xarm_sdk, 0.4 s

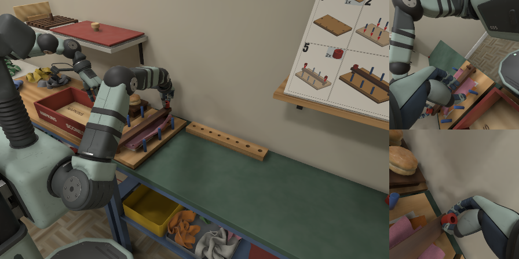R 637 -12 96, 0 4 -100, 94 34 2, 20, tips 13 22 105, 20 54 106, 6 56 105, -8 37 47. L 367 109 195, -1 -1 -100, 0 100 -1, 20, tips 13 -22 105, 17 -56 105, 4 -55 105, -10 -56 102. Base. Camera -166 -685 694, 68 44 -58, 55 -83 2
right.set_servo_cartesian([636.6, -12.5, 96.1, 179.0, -2.1, 109.8])
right.set_gripper_position(213)
right.move_thumb(13.4, 21.8, 104.7)
right.move_index(19.7, 53.6, 105.5)
right.move_middle(5.6, 55.7, 104.9)
right.move_ring(-8.5, 36.6, 47.0)
left.set_servo_cartesian([367.4, 108.9, 194.7, -179.7, -0.4, 179.7])
left.set_gripper_position(215)
left.move_thumb(13.0, -22.4, 105.0)
left.move_index(17.2, -55.5, 105.2)
left.move_middle(3.5, -55.3, 105.3)
left.move_ring(-10.3, -55.8, 102.4)
base.move(0.0, 0.0, 0.0)

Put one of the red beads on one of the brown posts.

right.set_servo_cartesian([636.0, -12.1, 87.9, 179.0, -2.1, 109.8])
right.set_gripper_position(54)
right.move_thumb(15.6, 44.9, 97.3)
right.move_index(18.1, 42.4, 101.2)
right.move_middle(5.4, 43.9, 100.1)
right.move_ring(-8.5, 36.7, 47.1)
left.set_servo_cartesian([367.5, 108.9, 194.6, -179.7, -0.4, 179.7])
left.set_gripper_position(214)
left.move_thumb(12.9, -22.4, 104.7)
left.move_index(17.3, -55.6, 105.6)
left.move_middle(3.5, -55.2, 105.3)
left.move_ring(-10.0, -56.0, 102.3)
base.move(0.0, -0.2, 0.0)
